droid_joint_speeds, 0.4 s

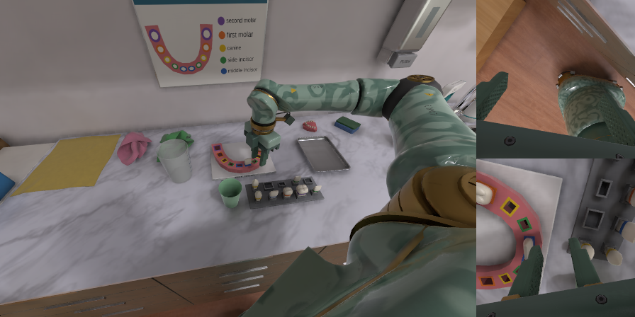R joints 96 72 -93 115 -126 101 -73, 438 -354 98, 1 -1 -100, -100 7 -1, 33. L joints 62 71 -62 121 109 -107 82, 406 336 56, 0 0 -100, 0 -100 0, 110. Torso joints 270. Base. Head -38 45. Camera 159 -50 507, 56 -43 -71, -61 -79 0

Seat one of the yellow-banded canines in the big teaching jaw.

[-0.06, 0.01, 0.04, 0.32, -0.07, 0.02, 0.98, 0.70, 0.00, 0.00, 0.00, 0.00, 0.00, 0.00, 0.00, 0.00, 0.000, 0.000, 0.000, 0.000, 0.00, 0.00]
